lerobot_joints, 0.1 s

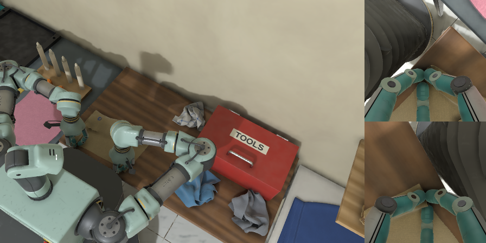R joints 92 23 -95 132 126 -99 20, 295 -55 16, -14 1 -99, -49 87 8, 8, tips 0 -8 146, 7 4 147, -15 12 146. L joints 81 45 -82 139 -120 114 126, 287 169 17, -19 -3 -98, 34 93 -10, 6, tips 0 7 148, 6 -6 149, -14 -12 147. Torso joints 238. Base. Camera -85 -412 1232, 49 18 -85, 49 -87 10
{"right_j1.pos": 92.2, "right_j2.pos": 22.5, "right_j3.pos": -95.1, "right_j4.pos": 132.1, "right_j5.pos": 126.2, "right_j6.pos": -99.0, "right_j7.pos": 19.7, "right_grip.pos": 6, "right_thumb_x.pos": 0.0, "right_thumb_y.pos": -8.1, "right_thumb_z.pos": 146.5, "right_index_x.pos": 7.4, "right_index_y.pos": 4.5, "right_index_z.pos": 146.9, "right_middle_x.pos": -15.3, "right_middle_y.pos": 12.5, "right_middle_z.pos": 146.5, "left_j1.pos": 80.6, "left_j2.pos": 45.2, "left_j3.pos": -81.6, "left_j4.pos": 139.4, "left_j5.pos": -120.1, "left_j6.pos": 114.3, "left_j7.pos": 126.2, "left_grip.pos": 4, "left_thumb_x.pos": 0.0, "left_thumb_y.pos": 6.5, "left_thumb_z.pos": 147.5, "left_index_x.pos": 5.7, "left_index_y.pos": -6.3, "left_index_z.pos": 148.9, "left_middle_x.pos": -13.8, "left_middle_y.pos": -12.3, "left_middle_z.pos": 147.4, "t1.pos": 238.2, "forward.pos": 0.0, "left.pos": 0.0, "turn_left.pos": 0.0}

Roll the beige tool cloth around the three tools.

{"right_j1.pos": 92.2, "right_j2.pos": 22.5, "right_j3.pos": -95.3, "right_j4.pos": 131.9, "right_j5.pos": 126.3, "right_j6.pos": -99.1, "right_j7.pos": 19.7, "right_grip.pos": 0, "right_thumb_x.pos": 0.0, "right_thumb_y.pos": -3.6, "right_thumb_z.pos": 146.5, "right_index_x.pos": 2.4, "right_index_y.pos": 1.5, "right_index_z.pos": 146.4, "right_middle_x.pos": -15.8, "right_middle_y.pos": 9.0, "right_middle_z.pos": 146.2, "left_j1.pos": 80.5, "left_j2.pos": 45.1, "left_j3.pos": -81.9, "left_j4.pos": 139.3, "left_j5.pos": -120.3, "left_j6.pos": 114.3, "left_j7.pos": 126.2, "left_grip.pos": 0, "left_thumb_x.pos": 0.0, "left_thumb_y.pos": -3.7, "left_thumb_z.pos": 141.4, "left_index_x.pos": -8.8, "left_index_y.pos": 5.4, "left_index_z.pos": 137.8, "left_middle_x.pos": -0.7, "left_middle_y.pos": -0.3, "left_middle_z.pos": 139.4, "t1.pos": 238.0, "forward.pos": 0.0, "left.pos": 0.1, "turn_left.pos": 0.0}
